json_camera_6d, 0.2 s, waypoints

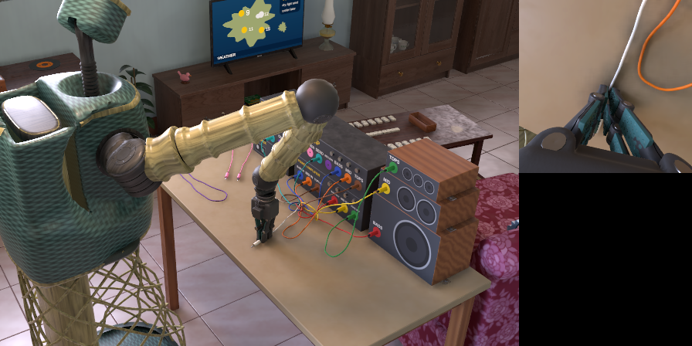R 17 211 2227, -1 86 52, 80 32 -51, 6. Base. Camera 1350, 1 -86 -52
{"arm": {"position": [0.017, 0.211, 2.227], "rotation": [0.602, -0.407, 0.687, 0.798, 0.319, -0.511], "gripper": 0.006}, "base": [0.000, 0.000, 0.000]}

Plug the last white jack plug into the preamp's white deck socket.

{"arm": {"position": [0.017, 0.209, 2.226], "rotation": [0.595, -0.410, 0.691, 0.803, 0.316, -0.505], "gripper": 0.000}, "base": [0.000, 0.000, 0.000]}
